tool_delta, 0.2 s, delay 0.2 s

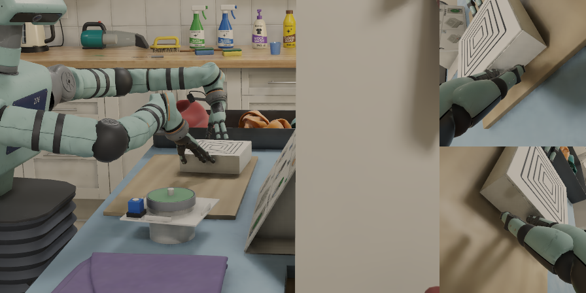R -86 554 1854, 12 97 -20, 56 10 82, 39, tips 57 74 73, 28 121 81, 4 130 85. L -4 553 2196, 19 97 13, -13 -11 99, 39, tips 58 -74 73, 28 -121 81, 4 -130 85. Base. Camera 1400, -1 25 97, 100 2 0

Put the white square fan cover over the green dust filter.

R470436477500501500503i502504493m502505492 L512439454500500501503t501501500i502496492m502494490 B500500500
